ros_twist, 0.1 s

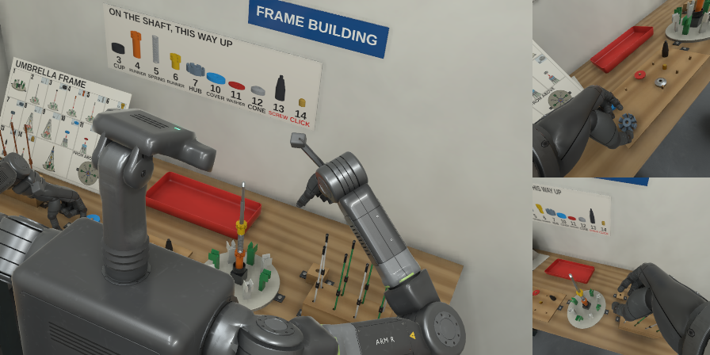R 489 -92 381, 5 49 -87, 100 -9 0, 11, tips 15 29 125, 16 66 126, 7 44 74, -10 40 66, -21 39 60. L 469 530 50, -10 -25 -96, -93 38 0, 29, tips 15 -16 124, 15 -77 126, 6 -44 74, -10 -40 66, -21 -39 60. Base. Camera -572 -457 1247, 74 32 -59, 44 -90 6

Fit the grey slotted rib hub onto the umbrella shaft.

right_twist: {linear: {x: 0.000, y: 0.000, z: 0.000}, angular: {x: 0.00, y: 0.00, z: 0.00}}
right_gripper: {position: 0.011}
right_thumb: {thumb_x: 0.000, thumb_y: 0.000, thumb_z: 0.000}
right_index: {index_x: 0.000, index_y: 0.000, index_z: 0.000}
right_middle: {middle_x: 0.000, middle_y: 0.000, middle_z: 0.000}
right_ring: {ring_x: 0.000, ring_y: 0.000, ring_z: 0.000}
right_little: {little_x: 0.000, little_y: 0.000, little_z: 0.000}
left_twist: {linear: {x: 0.006, y: -0.003, z: -0.066}, angular: {x: 0.00, y: 0.00, z: 0.00}}
left_gripper: {position: 0.030}
left_thumb: {thumb_x: 0.000, thumb_y: 0.000, thumb_z: 0.000}
left_index: {index_x: 0.000, index_y: 0.000, index_z: 0.000}
left_middle: {middle_x: 0.000, middle_y: 0.000, middle_z: 0.000}
left_ring: {ring_x: 0.000, ring_y: 0.000, ring_z: 0.000}
left_little: {little_x: 0.000, little_y: 0.000, little_z: 0.000}
cmd_vel: {linear: {x: 0.000, y: 0.000}, angular: {z: 0.00}}
